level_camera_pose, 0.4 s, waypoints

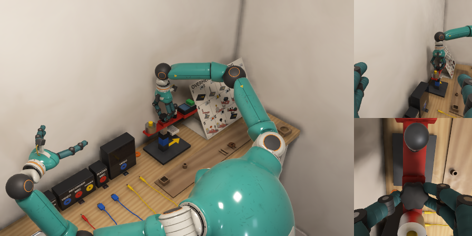R -40 1072 1367, 0 100 0, 77 -1 -64, 28, tips 0 -23 144, 12 22 146, -12 22 147. L -359 828 927, 27 7 96, 95 11 -27, 126, tips 0 75 145, 12 -74 147, -12 -74 147. Base. Camera 1297, 1 62 78, 100 -2 0
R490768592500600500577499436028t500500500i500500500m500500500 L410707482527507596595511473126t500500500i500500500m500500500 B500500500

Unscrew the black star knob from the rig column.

R490768591501600499598500521014t500540477i500468484m500465483 L410707482527507596596511473126
